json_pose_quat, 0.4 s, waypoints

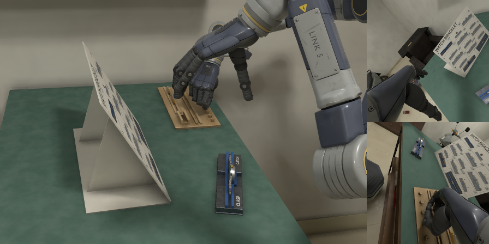R 511 -300 26, 4 -1 -100, 23 97 0, 0, tips 18 39 107, 19 52 108, 6 43 74, -10 40 66, -22 39 60. L 437 321 342, 0 0 -100, -100 0 0, 96, tips 15 12 123, 21 -106 124, 4 -106 125, -13 -107 122, -28 -104 102. Base. Camera 370 1132 676, 13 -89 -44, -99 -16 3
{"right": {"position": [0.511, -0.300, 0.026], "rotation": [0.018, 0.116, 0.993, -0.002], "gripper": 0.000, "thumb": [0.018, 0.039, 0.107], "index": [0.019, 0.052, 0.108], "middle": [0.006, 0.043, 0.074], "ring": [-0.010, 0.040, 0.066], "little": [-0.022, 0.039, 0.060]}, "left": {"position": [0.437, 0.321, 0.342], "rotation": [0.000, -0.707, 0.707, -0.001], "gripper": 0.096, "thumb": [0.015, 0.012, 0.123], "index": [0.021, -0.106, 0.124], "middle": [0.004, -0.106, 0.125], "ring": [-0.013, -0.107, 0.122], "little": [-0.028, -0.104, 0.102]}, "base": [0.000, 0.000, 0.000]}

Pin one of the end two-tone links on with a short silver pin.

{"right": {"position": [0.511, -0.301, 0.026], "thumb": [0.019, 0.042, 0.104], "index": [0.019, 0.048, 0.106], "middle": [0.006, 0.043, 0.071], "ring": [-0.010, 0.040, 0.062], "little": [-0.021, 0.039, 0.057]}, "left": {"position": [0.437, 0.320, 0.342]}}
